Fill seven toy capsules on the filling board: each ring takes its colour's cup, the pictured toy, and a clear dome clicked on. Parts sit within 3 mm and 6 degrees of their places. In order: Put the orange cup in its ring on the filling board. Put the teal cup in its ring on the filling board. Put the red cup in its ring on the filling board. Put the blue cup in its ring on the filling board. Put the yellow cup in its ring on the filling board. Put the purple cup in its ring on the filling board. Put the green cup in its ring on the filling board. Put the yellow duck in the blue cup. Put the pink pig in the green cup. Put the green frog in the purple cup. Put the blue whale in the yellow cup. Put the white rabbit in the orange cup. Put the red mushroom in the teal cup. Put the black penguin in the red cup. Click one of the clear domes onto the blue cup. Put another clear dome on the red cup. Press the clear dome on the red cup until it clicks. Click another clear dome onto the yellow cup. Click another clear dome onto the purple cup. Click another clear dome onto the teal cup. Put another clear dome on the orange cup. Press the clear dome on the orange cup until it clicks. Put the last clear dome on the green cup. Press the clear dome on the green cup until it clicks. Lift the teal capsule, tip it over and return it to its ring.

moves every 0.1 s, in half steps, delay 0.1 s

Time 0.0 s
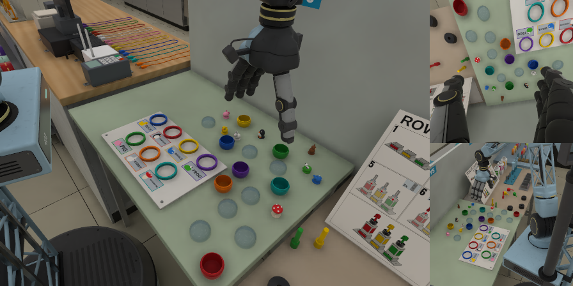C540 R528574368500600500456500590152t500408676i530590678m500590678r470590678e439436340

hold
B495500500
B481500500
B466500499
B458500499
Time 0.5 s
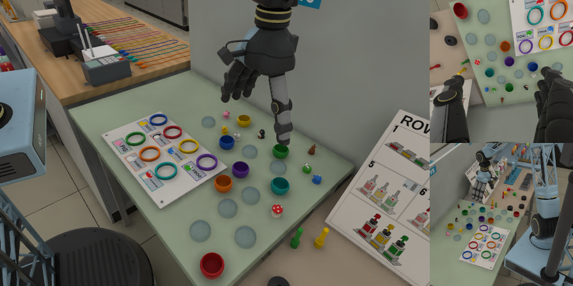C540 R521574364500600500456500590152t500408676i530590678m500590678r470590678e432436337

B460500499
B472500500
B488500500
hold
